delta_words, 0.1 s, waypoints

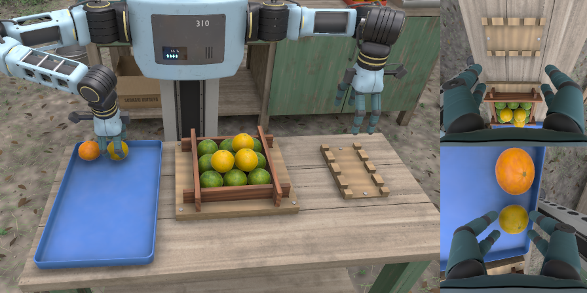R -266 631 743, -2 98 22, -9 -22 97, 48, tips 19 -32 131, 19 32 131, -19 32 131, -19 -32 131. L 339 492 711, 0 100 0, 10 0 -99, 100, tips 19 58 131, 19 -58 131, -19 -58 131, -19 58 131. Base. Camera 692, 2 65 76, 100 -3 0

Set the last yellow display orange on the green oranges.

R down 14 away 3 tipaway 0 close 10t500506500i500495500m500495500r500505500 L right 1 close 1t500499500i500500500m500500500r500500500 B500500500
